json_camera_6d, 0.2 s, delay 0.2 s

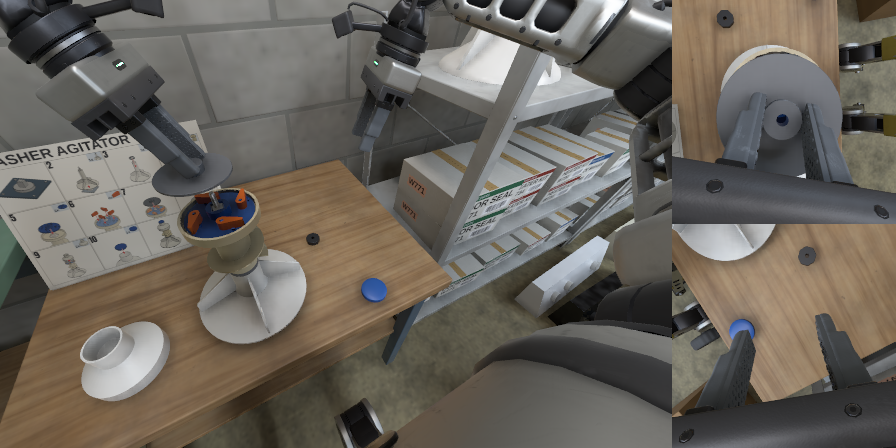R 46 -154 432, -32 70 64, -14 -70 70, 48. L -189 -84 321, 41 58 70, 18 70 -69, 28. Base. Camera 517, 0 -71 -71
{"right": {"position": [0.046, -0.154, 0.432], "rotation": [-0.936, -0.135, -0.324, -0.142, -0.700, 0.700], "gripper": 0.048}, "left": {"position": [-0.189, -0.084, 0.321], "rotation": [0.893, -0.413, -0.178, 0.185, 0.699, -0.691], "gripper": 0.028}, "base": [0.000, 0.000, 0.000]}

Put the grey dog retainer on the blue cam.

{"right": {"position": [0.046, -0.154, 0.432], "rotation": [-0.936, -0.135, -0.324, -0.141, -0.699, 0.701], "gripper": 0.048}, "left": {"position": [-0.179, -0.069, 0.337], "rotation": [0.905, -0.356, -0.234, 0.098, 0.708, -0.699], "gripper": 0.000}, "base": [0.000, 0.000, 0.000]}
